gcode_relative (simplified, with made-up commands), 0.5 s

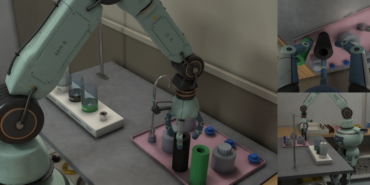R 373 -284 944, -1 -1 -100, 97 23 -1, 68, tips 0 -42 146, 37 21 146, -36 21 147. Base. Camera -549 -625 1647, 77 41 -49, 48 -88 0

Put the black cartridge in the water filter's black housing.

G91 G1 X0.0 Y0.0 Z0.0 A0.0 B0.0 C0.0 S48.9
M100 (thumb) 0.0 5.9 0.1
M100 (index) -4.1 -3.3 0.1
M100 (middle) 5.4 -3.7 0.1
